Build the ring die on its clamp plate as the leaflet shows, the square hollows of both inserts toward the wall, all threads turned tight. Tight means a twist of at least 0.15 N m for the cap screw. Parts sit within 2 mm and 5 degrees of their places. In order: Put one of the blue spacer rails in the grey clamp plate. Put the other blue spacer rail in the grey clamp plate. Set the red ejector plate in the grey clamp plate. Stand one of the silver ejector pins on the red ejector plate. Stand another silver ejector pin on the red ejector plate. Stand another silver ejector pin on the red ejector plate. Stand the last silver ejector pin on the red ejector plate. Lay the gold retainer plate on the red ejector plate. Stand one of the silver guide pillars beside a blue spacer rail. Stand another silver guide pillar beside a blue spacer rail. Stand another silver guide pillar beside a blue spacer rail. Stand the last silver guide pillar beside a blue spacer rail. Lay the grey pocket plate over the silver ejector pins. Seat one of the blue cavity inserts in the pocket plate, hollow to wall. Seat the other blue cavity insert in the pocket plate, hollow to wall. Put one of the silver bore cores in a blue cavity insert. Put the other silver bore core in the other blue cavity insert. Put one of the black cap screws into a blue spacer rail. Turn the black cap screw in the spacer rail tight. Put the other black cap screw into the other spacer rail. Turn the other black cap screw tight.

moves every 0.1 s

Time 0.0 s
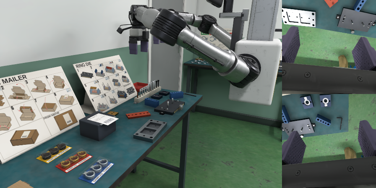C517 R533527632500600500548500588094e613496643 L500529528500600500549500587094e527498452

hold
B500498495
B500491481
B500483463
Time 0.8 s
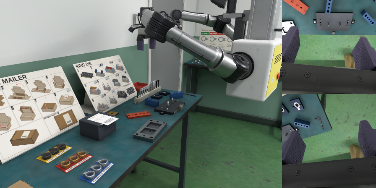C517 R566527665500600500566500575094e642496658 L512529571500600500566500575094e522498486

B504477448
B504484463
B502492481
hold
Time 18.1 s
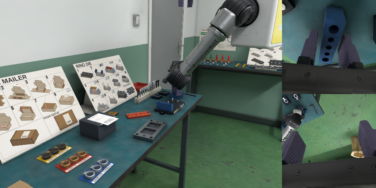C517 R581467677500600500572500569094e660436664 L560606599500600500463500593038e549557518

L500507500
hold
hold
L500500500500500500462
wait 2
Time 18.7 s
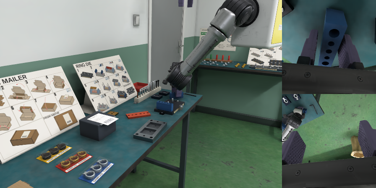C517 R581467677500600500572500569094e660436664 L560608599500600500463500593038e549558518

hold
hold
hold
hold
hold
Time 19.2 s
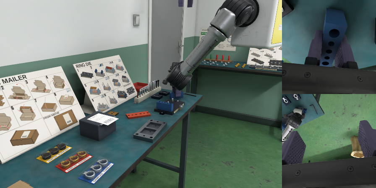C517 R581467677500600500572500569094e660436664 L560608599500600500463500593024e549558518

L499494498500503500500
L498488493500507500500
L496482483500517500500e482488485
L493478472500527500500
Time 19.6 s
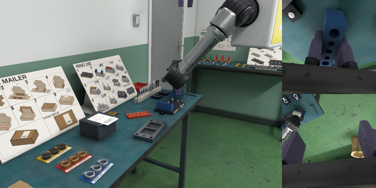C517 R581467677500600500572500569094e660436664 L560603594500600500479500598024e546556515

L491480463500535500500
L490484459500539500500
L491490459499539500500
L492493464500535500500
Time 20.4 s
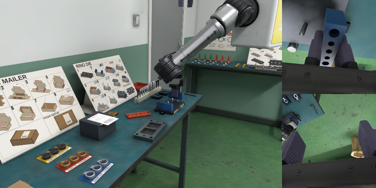C517 R581467677500600500572500569094e660436664 L555599572500600500550500587024e533543494

hold
L499501501
L499504501
L499506500
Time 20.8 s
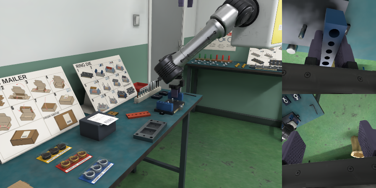C517 R581467677500600500572500569094e660436664 L555601572500600500550500587024e533543494

L500507500500501501500e500500502
L500507500e500500502
L500505500500500500500e500501502
L500502500e501501500
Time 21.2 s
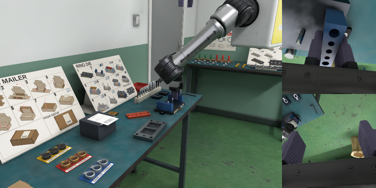C517 R581467677500600500572500569094e660436664 L555604572500600500550500587024e534543494

Le500500501
hold
hold
L500500500500500500510
L500500500500500500509
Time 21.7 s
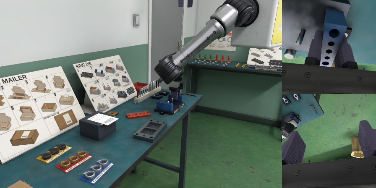C517 R581467677500600500572500569094e660436664 L555604572500600500550500587024e534544494

hold
hold
L500497500
L500490500
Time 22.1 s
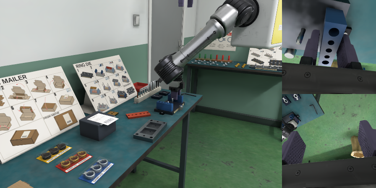C517 R581467677500600500572500569094e660436664 L555603572500600500550500587033e534543494

L495481496500505500500
L488475490500513500500
L478478482500524500531
L470486475500534500500
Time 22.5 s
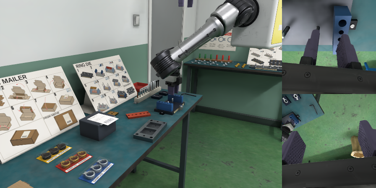C517 R581467677500600500572500569094e660436664 L549594567500600500570500572033e529537490

L466496471499539500500
L465500470499541500500
L465502471500542500500
L464502470500542499500
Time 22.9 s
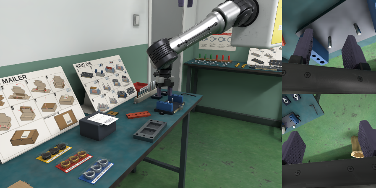C517 R581467677500600500572500569094e660436664 L534594555500600500598500521057e525524479

L464502470500542499500
L464502470500541500500
L465503470500541500500
L465503470500542500500
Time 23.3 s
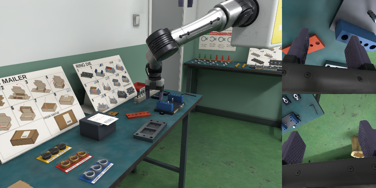C517 R581467677500600500572500569094e660436664 L519595542500600500593499463064e524514470

L465502471500542500500
L465503471500542500500
L466505471500540500500
L468507473500537500500
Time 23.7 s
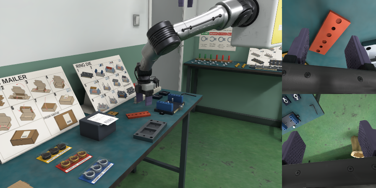C517 R581467677500600500572500569094e660436664 L505597530500600500557500418064e524508464

L475508479500530500500
L484509487500520501500e499496500
L493508493500510501500
hold
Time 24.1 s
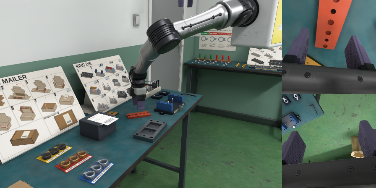C517 R581467677500600500572500569094e660436664 L499600525500600500534500406064e524506463

L500501499500501500500
L500500500
hold
hold
L500505500
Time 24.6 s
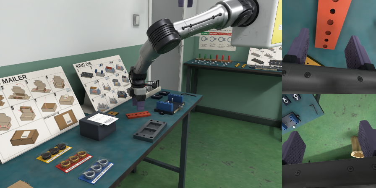C517 R581467677500600500572500569094e660436664 L499600525500600500534500406064e524506463

L499511500
L500519500
L500525500
L500523500
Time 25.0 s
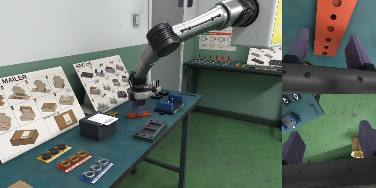C517 R581467677500600500572500569094e660436664 L499607525500600500534500406064e524511466

L500515500
L500507499
hold
hold
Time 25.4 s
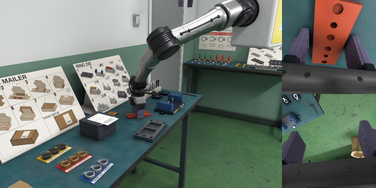C517 R581467677500600500572500569094e660436664 L499612525500600500534500406064e524513467

L500500501500500500460
L500500500500500500460
L500500500500500500460
hold
L500500500500500500460
L500500500500500500460
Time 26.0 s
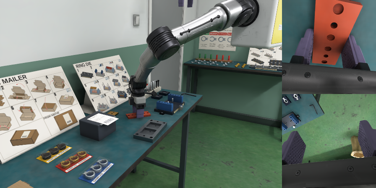C517 R581467677500600500572500569094e660436664 L499612525500600500534500406050e524513467

L500500500500500500490
L500500500500500500490
L500500500500500500490
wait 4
L500494500
L500487501
L502473503500498500500
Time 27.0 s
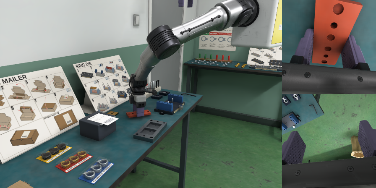C517 R581467677500600500572500569094e660436664 L499608525500600500534500406050e524512467

L506462505500496500500
L519462513500492500500
L531471521500487500500
L541482528500483499500
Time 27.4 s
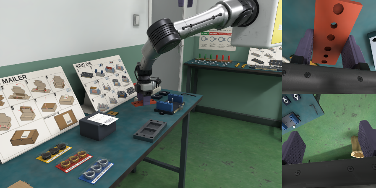C517 R581467677500600500572500569094e660436664 L509595531499600499548500412050e524506463

L544490530501481499500
L545495529500480500500
L545498529500480500500
L545499530500481500500e497520521
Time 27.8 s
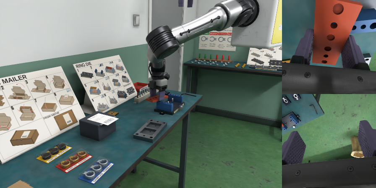C517 R581467677500600500572500569094e660436664 L525593542499600500568500426050e524512468

L544499529500481500500e498522524
L540501526500483500500e500522523
L534504522500485499500
L523507515500490499500
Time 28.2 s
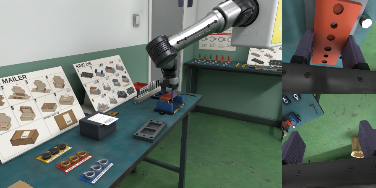C517 R581467677500600500572500569094e660436664 L543595554500600499585500447050e524521478

L513507509501494500500
L505504503
L501500501500499500500
hold
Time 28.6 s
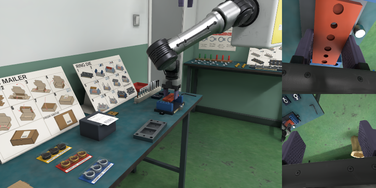C517 R581467677500600500572500569094e660436664 L545597555500600500587500450050e524525480

hold
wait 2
L499502500
L498505500
L499509499
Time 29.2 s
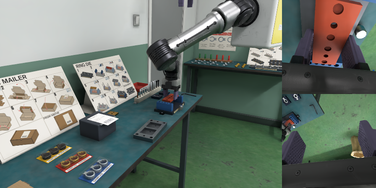C517 R581467677500600500572500569094e660436664 L545598555500600500587500450050e525525481

L500511499
L500515500
L500518501
L500515500
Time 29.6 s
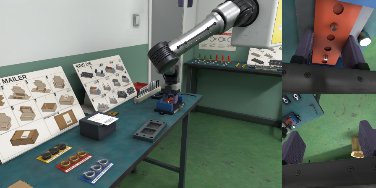C517 R581467677500600500572500569094e660436664 L545603555500600500587500450050e526528481

L500510500
L499504500
hold
hold
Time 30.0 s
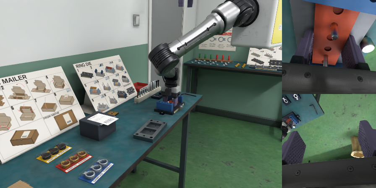C517 R581467677500600500572500569094e660436664 L545607555500600500587500450050e527529482

hold
L500500500500501500510
L500500500500501500509
L500500500500500500500
hold
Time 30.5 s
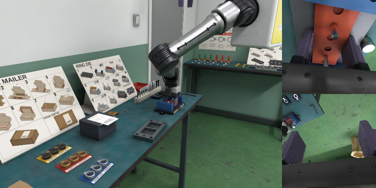C517 R581467677500600500572500569094e660436664 L545607555500600500586500450052e527529482

hold
hold
L500499500
L500494500
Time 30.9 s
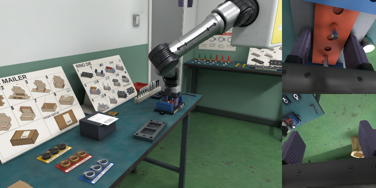C517 R581467677500600500572500569094e660436664 L545607555500600500586500450059e527529482

L498487502500500500461
L488479508
L477474516
L465476525
